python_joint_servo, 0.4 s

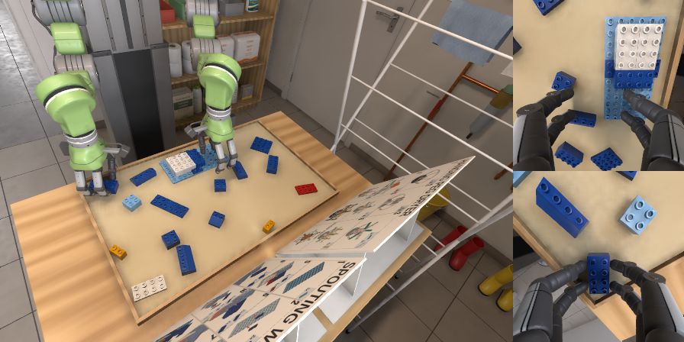R joints 13 -30 51 94 114 155 134, 376 -265 870, 0 1 -100, 84 -55 -1, 33, tips 18 -24 146, 18 24 146, -18 24 147, -18 -24 147. L joints -24 -9 60 63 119 149 141, 463 23 904, 0 0 -100, -100 3 0, 71, tips 19 43 147, 18 -44 147, -18 -43 146, -18 43 146. Torso joints 727. Base. Camera 933 -294 1448, -48 51 -71, 61 78 15
right.servo_j([0.226, -0.521, 0.898, 1.636, 1.991, 2.708, 2.342])
right.gripper.move(0.033)
right.move_thumb(0.018, -0.024, 0.146)
right.move_index(0.018, 0.024, 0.146)
right.move_middle(-0.018, 0.024, 0.147)
right.move_ring(-0.018, -0.024, 0.147)
left.servo_j([-0.425, -0.165, 1.045, 1.098, 2.079, 2.603, 2.467])
left.gripper.move(0.071)
left.move_thumb(0.019, 0.043, 0.147)
left.move_index(0.018, -0.044, 0.147)
left.move_middle(-0.018, -0.043, 0.146)
left.move_ring(-0.018, 0.043, 0.146)
torso.move(0.727)
base.move(0.000, 0.000, 0.000)

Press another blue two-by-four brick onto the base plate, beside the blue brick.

right.servo_j([0.228, -0.515, 0.889, 1.636, 1.996, 2.702, 2.346])
right.gripper.move(0.012)
right.move_thumb(0.018, -0.013, 0.143)
right.move_index(0.018, 0.007, 0.141)
right.move_middle(-0.018, 0.007, 0.141)
right.move_ring(-0.018, -0.006, 0.141)
left.servo_j([-0.224, 0.032, 0.969, 0.929, 2.166, 2.492, 2.241])
left.gripper.move(0.070)
left.move_thumb(0.019, 0.044, 0.146)
left.move_index(0.018, -0.043, 0.147)
torso.move(0.731)
